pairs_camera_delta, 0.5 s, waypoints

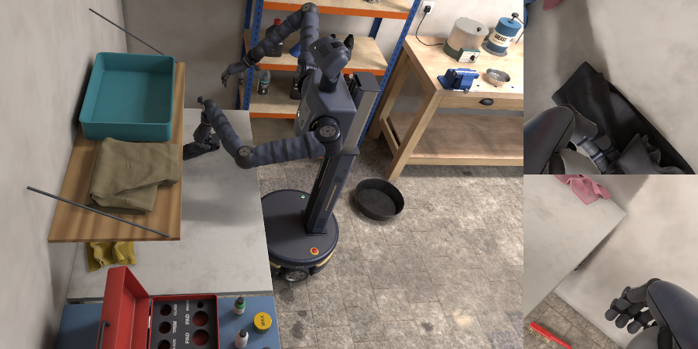R -156 -474 2197, -22 67 71, -96 0 -30, 55, tips 15 12 124, 21 82 125, 4 82 125, -13 82 122, -27 84 109. L -255 -154 1965, 31 45 84, 83 -56 0, 3, tips 16 -39 123, 21 -57 125, 4 -57 125, -13 -53 122, -28 -55 109. Base. Camera 2204, 13 -67 -73

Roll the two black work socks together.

R: position x=-1 y=+0 z=+0 grip=+1 thumb thumb_x=+0 thumb_y=-1 thumb_z=+0 index index_x=+0 index_y=+0 index_z=+0 middle middle_x=+0 middle_y=+1 middle_z=+0 ring ring_x=+0 ring_y=+0 ring_z=+0 little little_x=+0 little_y=-1 little_z=+0 | L: position x=+1 y=+3 z=+3 rotation rx=-3.1 ry=-4.5 rz=+3.5 grip=-3 thumb thumb_x=+0 thumb_y=-9 thumb_z=-3 index index_x=+0 index_y=+6 index_z=-2 middle middle_x=+0 middle_y=+2 middle_z=-1 ring ring_x=+0 ring_y=-1 ring_z=+0 little little_x=+0 little_y=-1 little_z=+0 | base forward=+0 left=+0 turn_left=+0.0
